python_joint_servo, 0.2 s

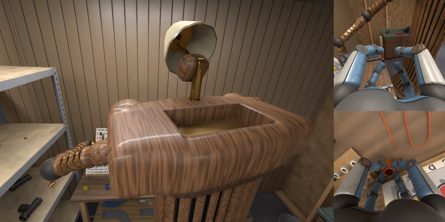R joints 37 59 -105 67 64 -66 40, 721 -230 51, 0 0 -100, 100 -1 0, 25, tips 0 -23 178, 21 -1 178, 0 21 178, -23 0 178. L joints 67 63 -103 79 149 -101 27, 515 256 399, -51 -86 -3, -62 34 71, 51, tips 0 35 179, 35 0 179, 0 -35 179, -35 0 178. Torso joints 632. Base. Camera -453 298 1127, 86 -33 -39, -33 -94 5
right.servo_j([0.648, 1.023, -1.824, 1.166, 1.122, -1.154, 0.696])
right.gripper.move(0.025)
right.move_thumb(0.000, -0.023, 0.178)
right.move_index(0.021, -0.001, 0.178)
right.move_middle(0.000, 0.021, 0.178)
right.move_ring(-0.023, 0.000, 0.178)
left.servo_j([1.172, 1.094, -1.796, 1.376, 2.604, -1.759, 0.480])
left.gripper.move(0.051)
left.move_thumb(0.000, 0.035, 0.179)
left.move_index(0.035, 0.000, 0.179)
left.move_middle(0.000, -0.035, 0.179)
left.move_ring(-0.035, 0.000, 0.178)
torso.move(0.632)
base.move(0.000, 0.000, 0.000)

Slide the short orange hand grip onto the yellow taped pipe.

right.servo_j([0.669, 1.043, -1.817, 1.221, 1.120, -1.188, 0.718])
right.gripper.move(0.010)
right.move_thumb(0.000, -0.006, 0.167)
right.move_index(-0.006, 0.000, 0.161)
right.move_middle(-0.001, -0.004, 0.163)
right.move_ring(0.002, -0.001, 0.163)
left.servo_j([1.172, 1.094, -1.796, 1.377, 2.604, -1.758, 0.480])
left.move_index(0.035, 0.001, 0.179)
left.move_middle(0.000, -0.036, 0.179)
